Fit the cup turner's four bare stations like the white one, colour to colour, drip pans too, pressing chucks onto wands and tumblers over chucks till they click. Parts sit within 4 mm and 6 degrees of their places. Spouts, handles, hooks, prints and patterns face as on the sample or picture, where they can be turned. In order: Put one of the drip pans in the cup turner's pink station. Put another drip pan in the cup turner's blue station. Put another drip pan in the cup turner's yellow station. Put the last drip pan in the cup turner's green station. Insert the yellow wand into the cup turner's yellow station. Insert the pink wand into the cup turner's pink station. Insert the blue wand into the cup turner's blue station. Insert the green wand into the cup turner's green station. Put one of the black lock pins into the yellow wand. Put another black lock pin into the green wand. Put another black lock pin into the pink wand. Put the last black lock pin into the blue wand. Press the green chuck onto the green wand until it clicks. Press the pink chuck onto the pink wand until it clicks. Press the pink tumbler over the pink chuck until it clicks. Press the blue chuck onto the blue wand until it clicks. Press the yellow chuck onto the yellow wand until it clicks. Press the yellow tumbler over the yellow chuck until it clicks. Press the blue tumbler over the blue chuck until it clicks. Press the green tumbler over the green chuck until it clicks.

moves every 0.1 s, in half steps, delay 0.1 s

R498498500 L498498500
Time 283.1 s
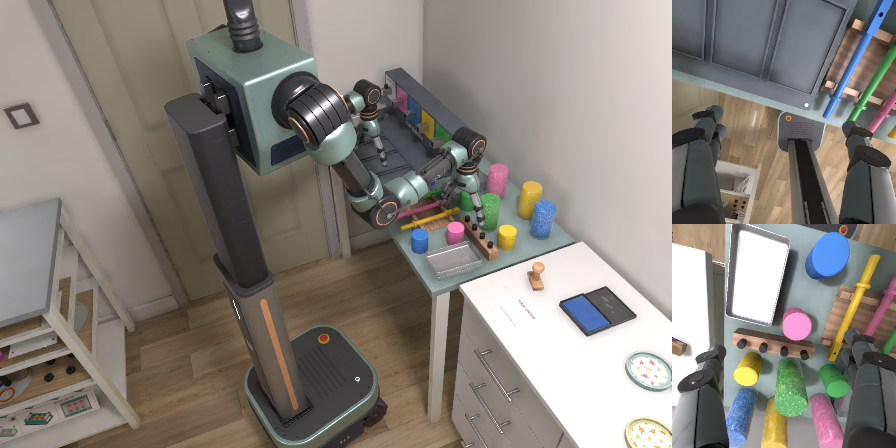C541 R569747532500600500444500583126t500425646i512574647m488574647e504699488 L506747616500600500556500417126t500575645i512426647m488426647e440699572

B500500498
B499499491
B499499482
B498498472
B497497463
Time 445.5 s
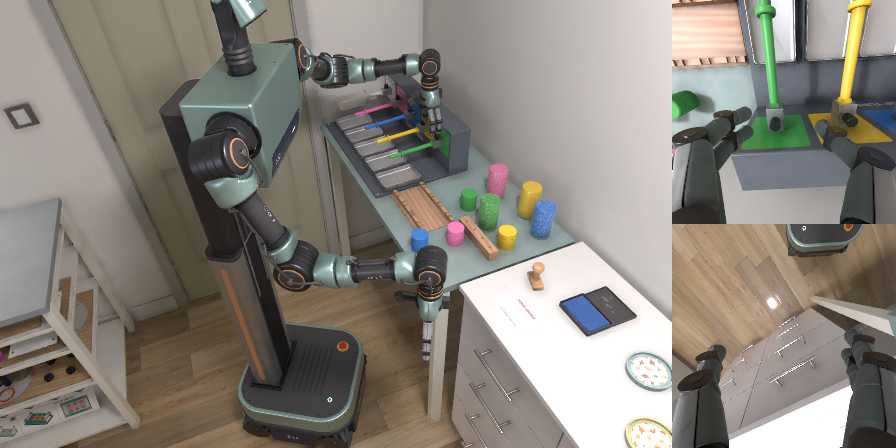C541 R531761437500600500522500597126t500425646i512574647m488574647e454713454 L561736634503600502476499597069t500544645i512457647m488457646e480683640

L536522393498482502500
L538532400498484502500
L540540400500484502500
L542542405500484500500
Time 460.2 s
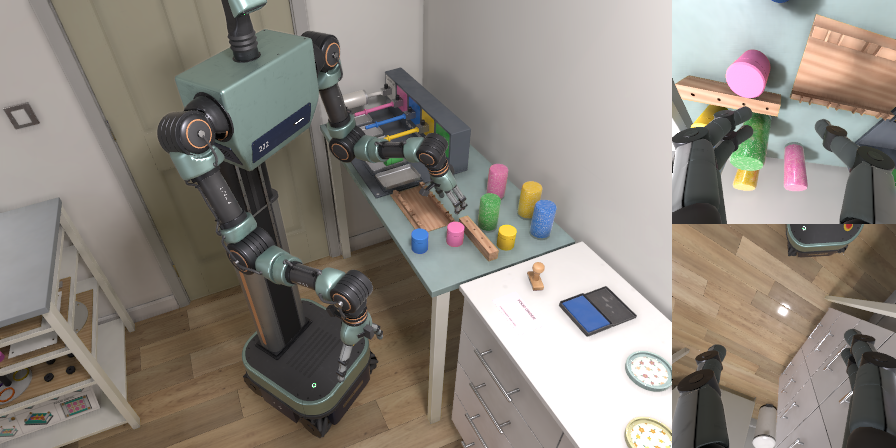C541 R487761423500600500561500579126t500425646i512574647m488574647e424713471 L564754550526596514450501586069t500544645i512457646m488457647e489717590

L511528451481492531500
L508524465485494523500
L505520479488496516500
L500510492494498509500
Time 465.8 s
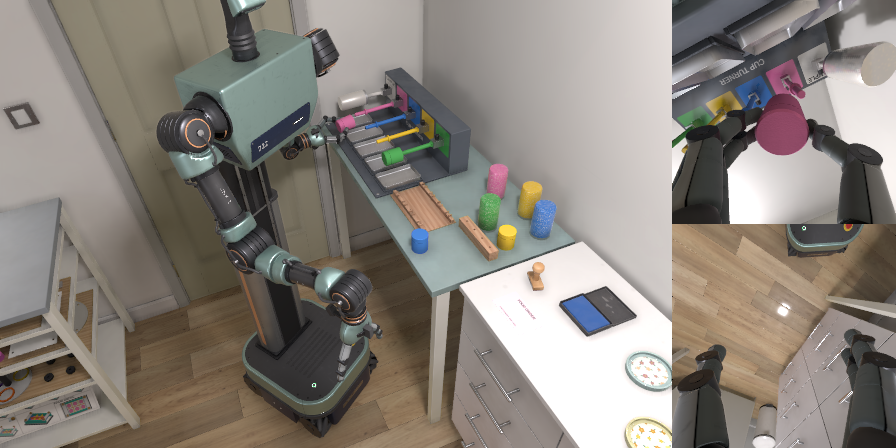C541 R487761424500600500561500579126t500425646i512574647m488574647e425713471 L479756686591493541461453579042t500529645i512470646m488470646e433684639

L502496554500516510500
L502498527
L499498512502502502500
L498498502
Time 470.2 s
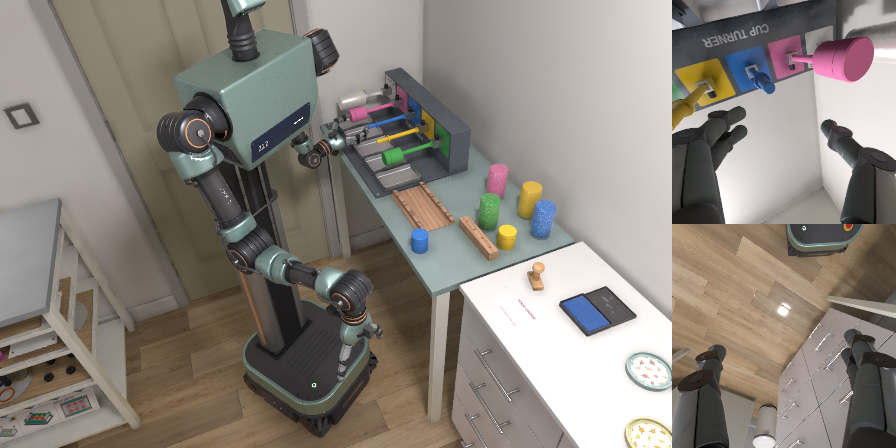C541 R487761423500600500561500579126t500425646i512574647m488574647e425713471 L496746667575481564434474570083t500551646i512451646m488450646e432681641

L578434435480478489500
L578432442477480495500
L581436446471484500500
L586442445467488503500
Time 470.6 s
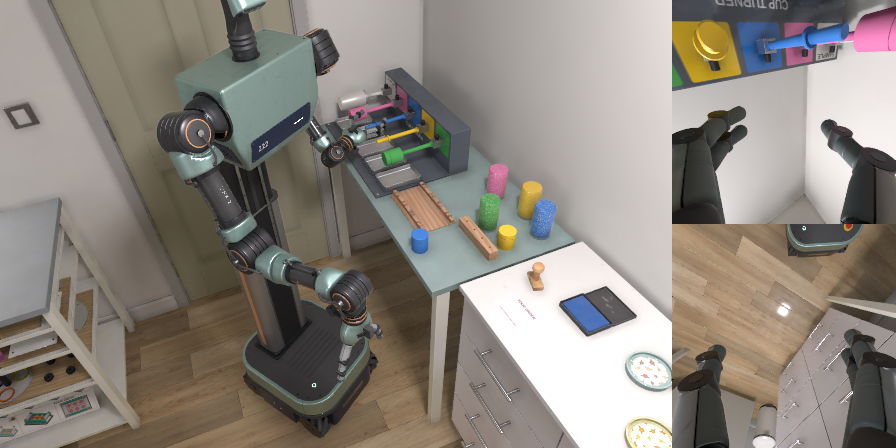C541 R487761423500600500561500579126t500425646i512574647m488574647e425713471 L512733654562489578422488561083t500551646i512451646m488450646e437680644

L584458443465492509500
L578476442464496515500
L575494439464498517500
L571506440466498515500
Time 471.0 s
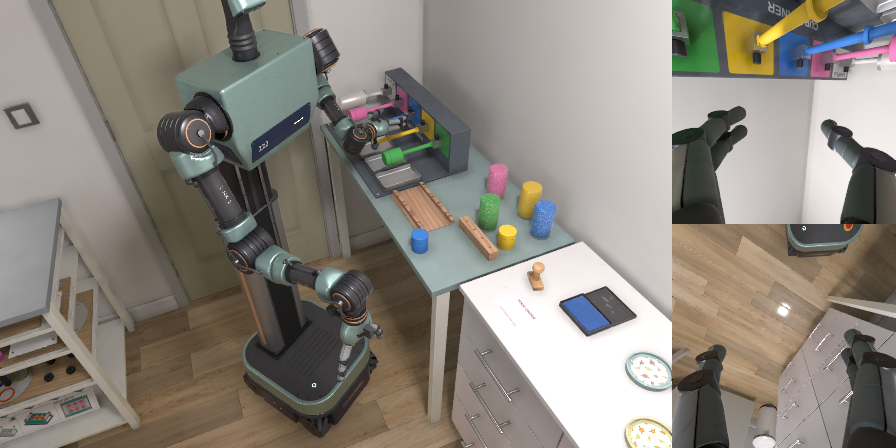C541 R487761424500600500561500579126t500425646i512574647m488574647e425713471 L529726642558514581419497558083t500551646i512451646m488450646e455679653

L573516438464496515500
L573520438464494515500
L575522441464490515500
L576522441464488515500
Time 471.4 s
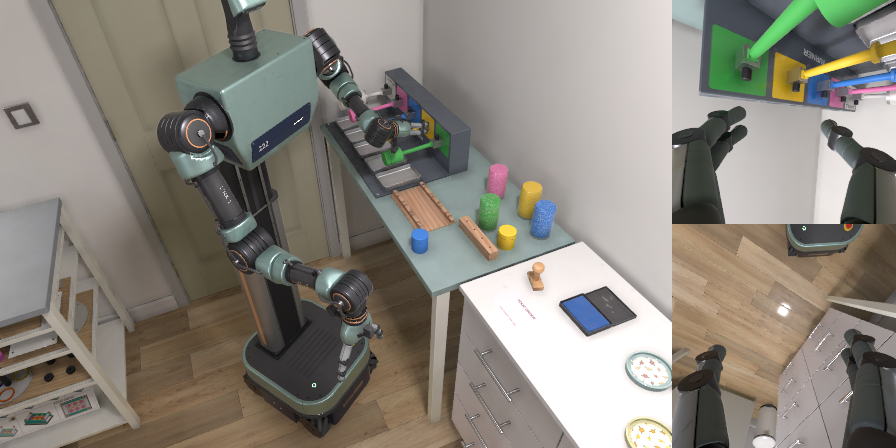C541 R487761423500600500561500579126t500425646i512574647m488574647e425713471 L545730629552540576417503555083t500551646i512451646m488450646e477683653

L580520442464488517500
L580518444464490517500
L582514444462490516500
L579514448462490514500
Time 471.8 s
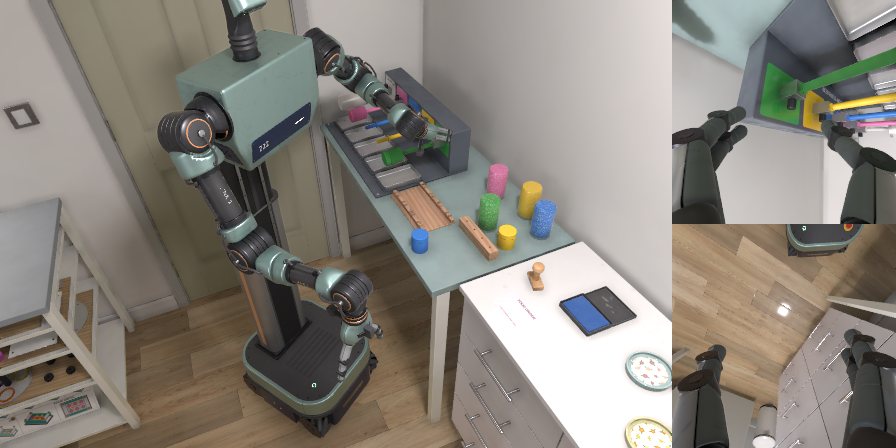C541 R487761423500600500561500579126t500425646i512574647m488574647e424713471 L560735619541561568412506548083t500551646i512451646m488450646e496687646

L581512450464490515500
L580510452464492515500
L579508456464492515500
L579506458462490514500
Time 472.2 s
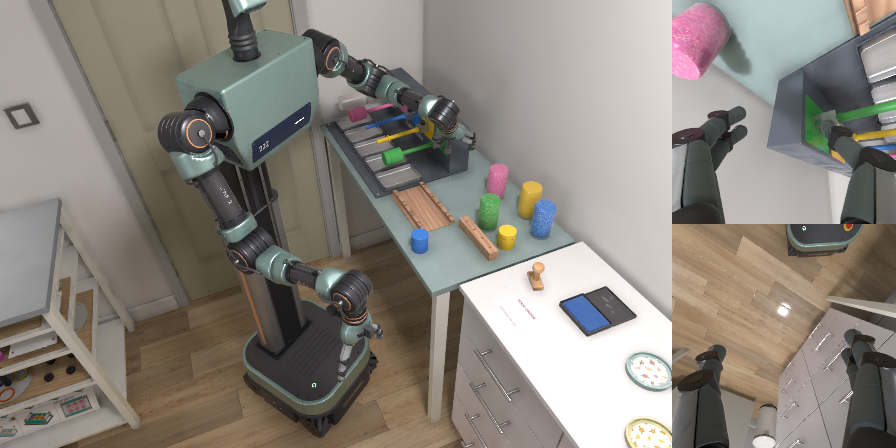C541 R487761424500600500561500579126t500425646i512574647m488574647e424713471 L580739606527583549408508538083t500551646i512451646m488450646e509689638

L578508462462490514500
L576508463464490513500
L573512465466488513500
L567516468466488513500
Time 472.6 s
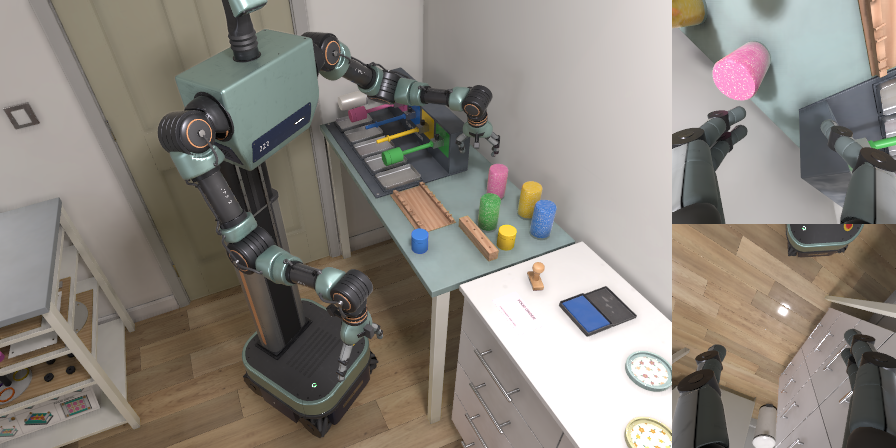C541 R487761424500600500561500579126t500425646i512574647m488574647e424713471 L596741598514595527404506528083t500551646i512451646m488450646e519690627

L557520472466490513500
L548522476468492513500
L533522481475494511500
L521518488484494507500
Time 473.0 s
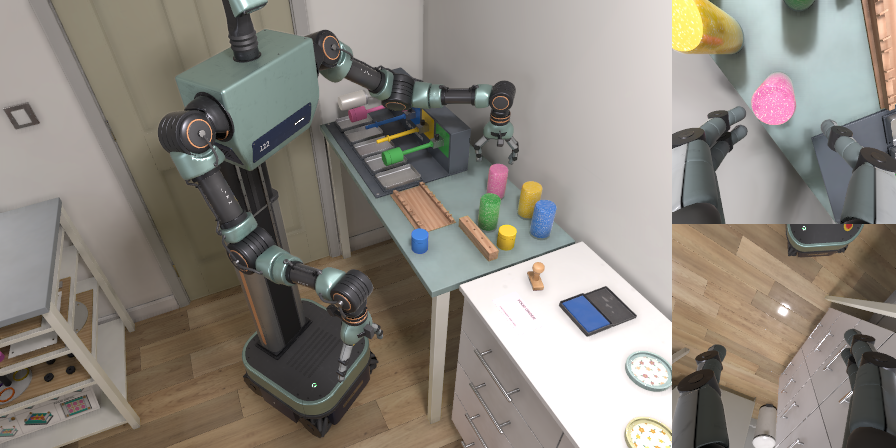C541 R487761424500600500561500579126t500425646i512574647m488574647e424713471 L608746592502600505402501520083t500551646i512451646m488450646e529689613

L508510493491496502500
hold
hold
hold
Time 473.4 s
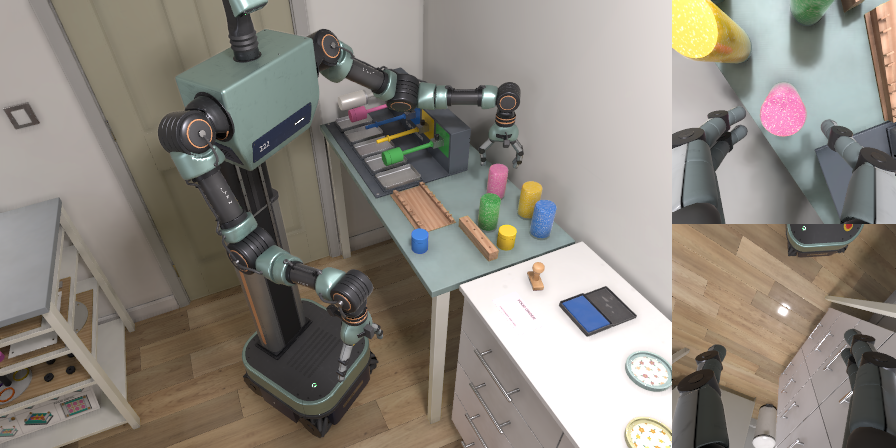C541 R487761424500600500561500579126t500425646i512574647m488574647e424713471 L610748590500600499402500518083t500551646i512451646m488450646e533688609

hold
hold
L498512500502500500500t500494500i500505500m500505500
L496530499
L496542499i500505500m500505500
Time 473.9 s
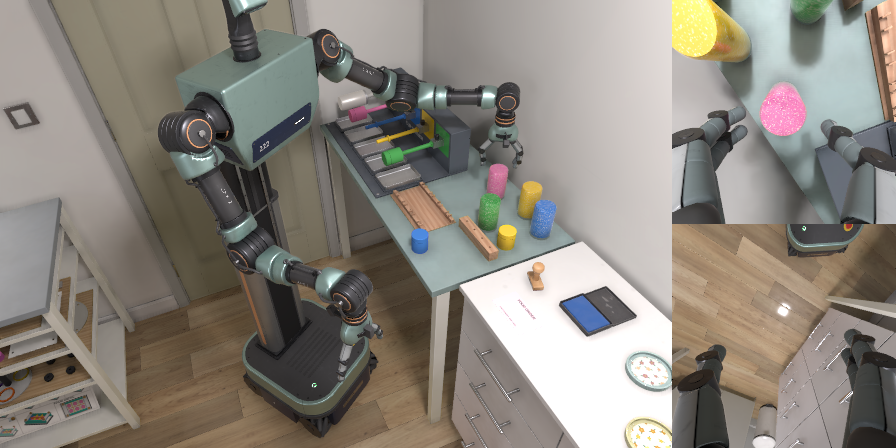C541 R487761424500600500561500579126t500425646i512574647m488574647e424713471 L610749590500600500402500518082t500550646i512451646m488451646e532688609

L496544501500502500500i500505500m500505500
L498534502i500505500m500505500
L496522499500500500500t500499500i500505500m500505500
L496510499t500496500i500505500m500505500
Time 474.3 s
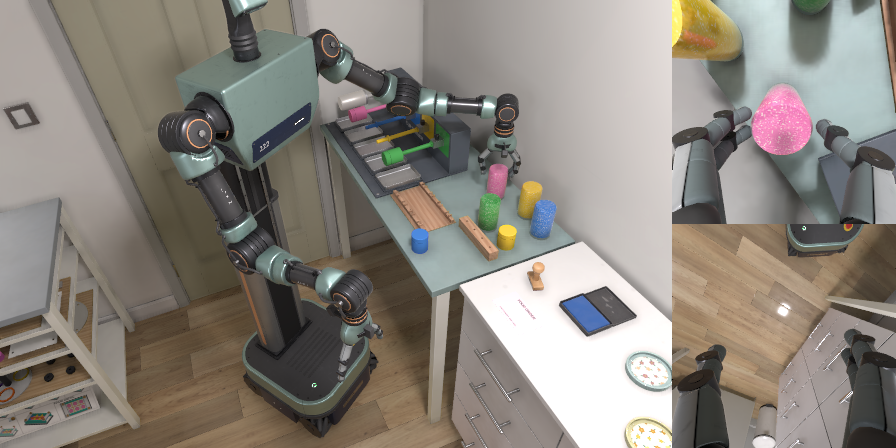C541 R487761424500600500561500579126t500425646i512574647m488574647e424713471 L610759590500600500402500519070t500545646i512458646m488457646e533689605

L496502499t500496500i500505500m500505500
Lt500495500i500505500m500505500
Lt500495500i500505500m500505500
Lt500495500i500505500m500505500
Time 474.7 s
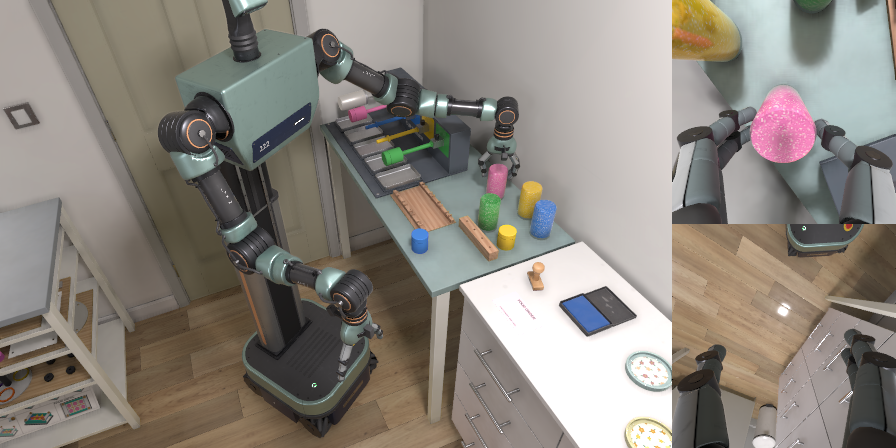C541 R487761424500600500561500579126t500425646i512574647m488574647e424713471 L610760590500600500402500519061t500541646i512463646m488463646e533689604

Lt500500499i500501500m500501500
Lt500488498i500509499m500509499
L498494502t500474494i500518496m500518496
L498482500t500465489i500526493m500526493
L496468499
L495460495505500495500t500466488i500528492m500528492
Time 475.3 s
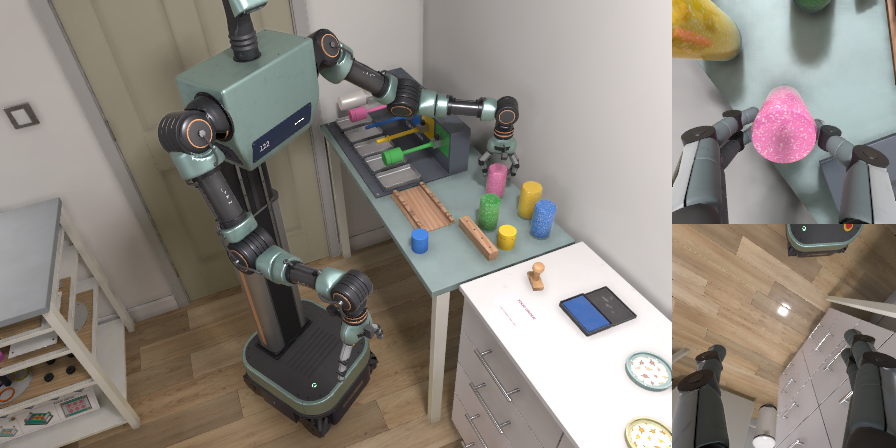C541 R487761424500600500561500579126t500425646i512574647m488574647e424713471 L610759590499600500402499519054t500537645i512466646m488466646e533689604

L492458490508498490500
L487458483514496483500
L484458480519496478500
L483458476519496478500
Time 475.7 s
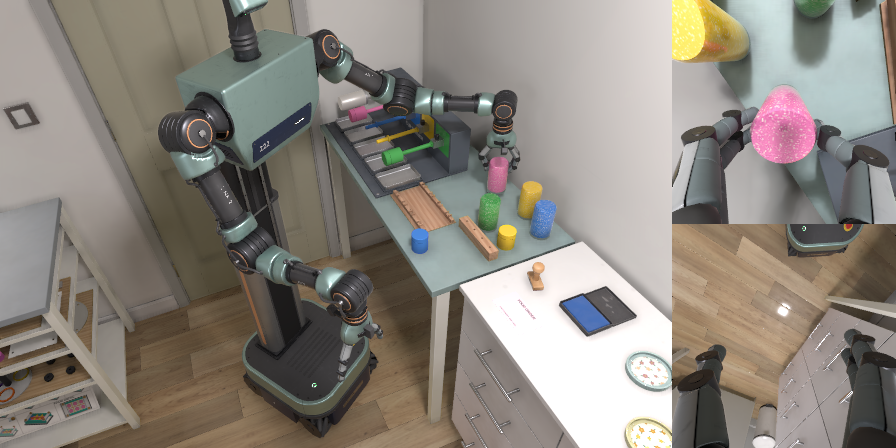C541 R487761424500600500561500579126t500425646i512574647m488574647e424713471 L610752589506600506402505517053t500536645i512466646m488466646e529691609

L484462478517496479500
L487470483514496483500
L490480490511498488500
L493488496505498495500
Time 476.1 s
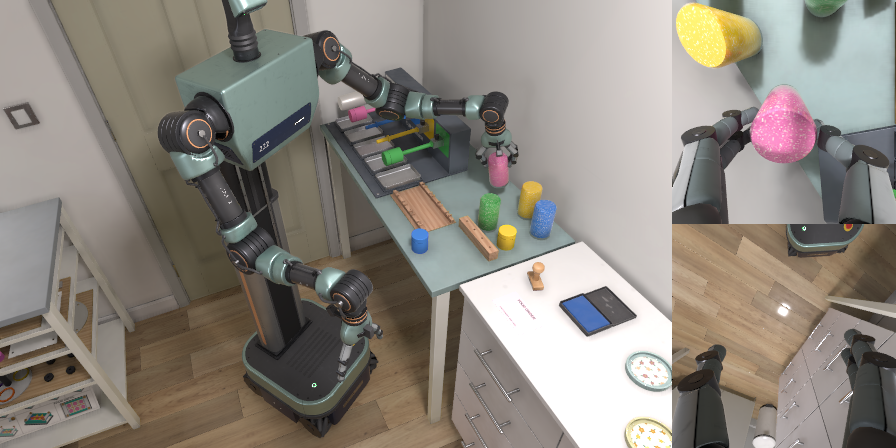C541 R487761423500600500561500579126t500425646i512574647m488574647e424713471 L607744585521596519403518516053t500536645i512466646m488466646e524696610

hold
hold
B499499500
B493495504
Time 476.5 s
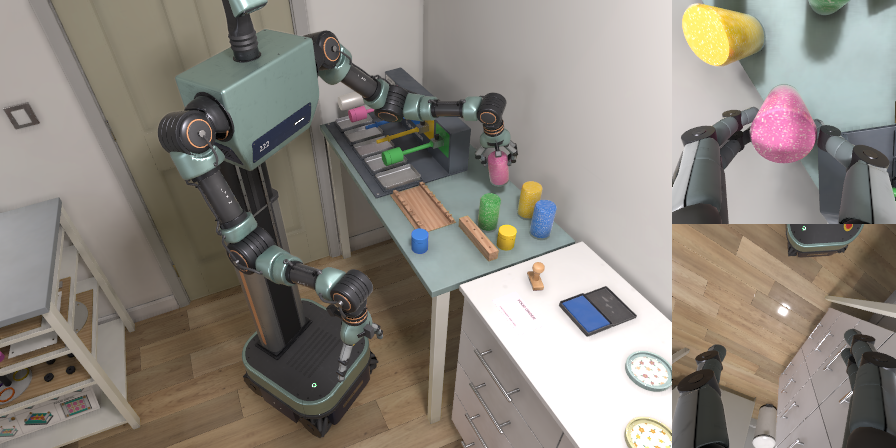C541 R487761424500600500561500579126t500425646i512574647m488574647e424713471 L607743584523595522403520516053t500536645i512466646m488466646e524696610

B482487512
L492492500 B470477520
B460469526
B454464529
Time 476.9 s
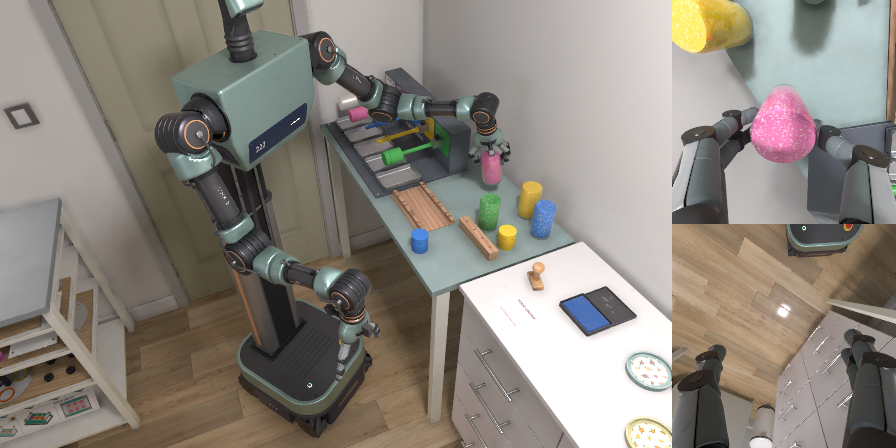C541 R486762425499600500559500581126t500425646i512574647m488574647e418713472 L602744588522595522403519514053t500536645i512466646m488466646e514696613

B452463531
B456466528
B462471525
B473479518
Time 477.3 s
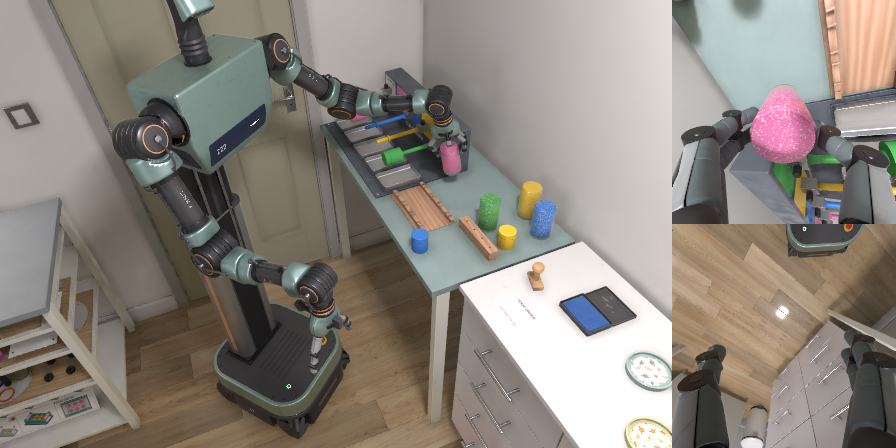C541 R468761431500600500551500586126t500425646i512574647m488574647e400713471 L568742604521595524402520504053t500536645i512466646m488466646e483696620

B485488511
hold
hold
hold
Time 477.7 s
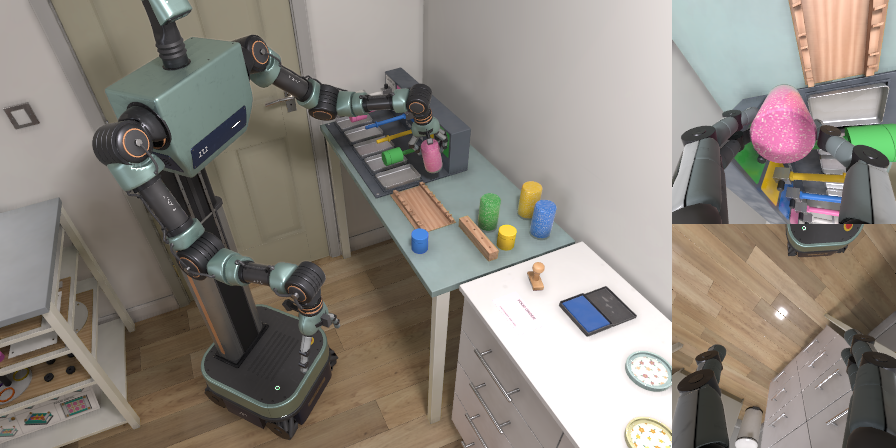C541 R463761432500600500548500588126t500425646i512574647m488574647e394713470 L556742609520595525402520501053t500536645i512466646m488466646e471696621

hold
hold
hold
hold
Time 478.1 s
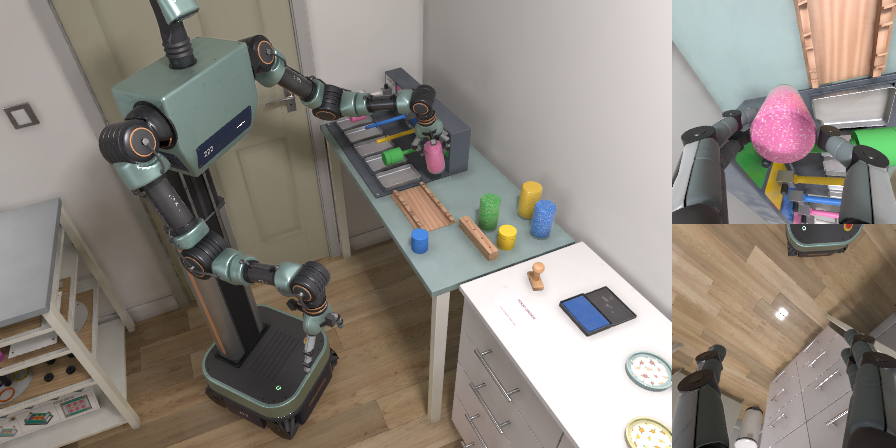C541 R464761432500600500548500588126t500425646i512574647m488574647e394713470 L558744609519595525402519501053t500536645i512466646m488466646e472696622

hold
hold
hold
L488486499505502497500
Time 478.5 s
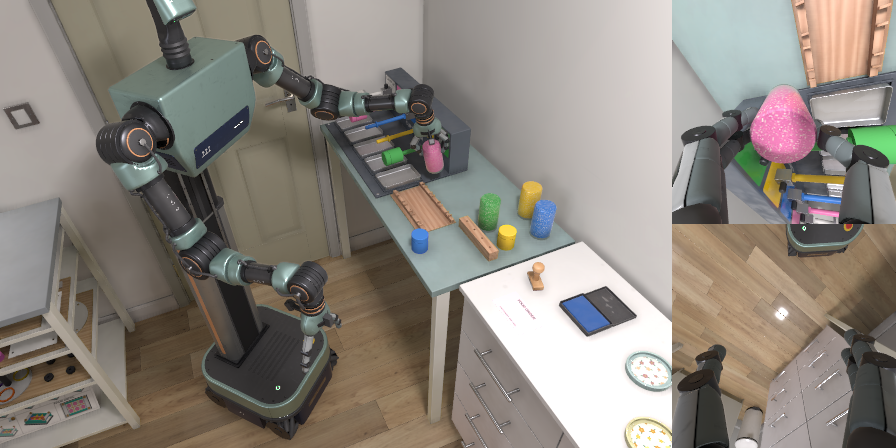C541 R464761432500600500548500588126t500425646i512574647m488574647e394713470 L558743609519595525402520501053t500536645i512466646m488466646e472696621

L476472497510506492500
L462456496518508485500
L451448497522512482500
L444446502527512481500
